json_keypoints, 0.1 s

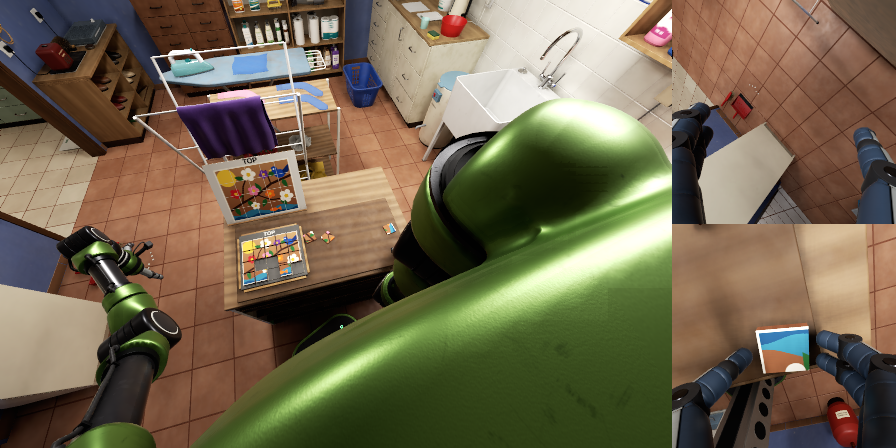R 198 -505 36, 0 0 -100, -56 -83 0, 59, tips 0 -38 146, 12 38 147, -12 37 147. L 712 355 215, 47 10 -88, -86 -18 -48, 126, tips 0 75 145, 12 -74 147, -12 -74 147. Base. Head -37 61. Camera 86 -40 987, 38 -29 -88, -60 -80 0
{"right": {"points": [198.3, -505.4, 155.6, 220.2, -472.2, 35.7, 176.3, -537.5, 35.4], "thumb": [0.0, -38.3, 146.0], "index": [11.5, 37.5, 146.6], "middle": [-11.5, 37.4, 146.7]}, "left": {"points": [655.4, 343.3, 320.2, 648.9, 342.0, 179.9, 774.4, 368.2, 249.9], "thumb": [0.0, 75.2, 145.4], "index": [11.5, -74.1, 146.5], "middle": [-11.5, -74.1, 146.5]}, "base": [0.0, 0.0, 0.000], "head": [-0.641, 1.069]}

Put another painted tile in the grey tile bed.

{"right": {"points": [198.4, -504.9, 149.0, 220.4, -471.8, 29.1, 176.3, -537.4, 29.0], "thumb": [0.0, -38.6, 146.0], "index": [11.5, 37.8, 146.6], "middle": [-11.5, 37.7, 146.8]}, "left": {"points": [655.3, 343.5, 320.1, 648.9, 342.3, 179.8, 774.3, 368.4, 249.9]}, "base": [0.1, 0.2, 0.000], "head": [-0.640, 1.068]}
